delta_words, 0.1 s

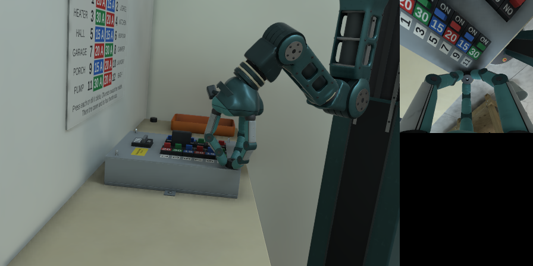R 84 223 754, 0 100 0, 100 0 5, 17, tips 0 -15 152, 16 9 152, -14 8 152. Base. Camera 300, 2 23 97, 100 -10 0

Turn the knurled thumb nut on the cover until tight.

R right 1 up 1 near 1 cw 25 open 18t500536473i458476460m541476459 B500500500
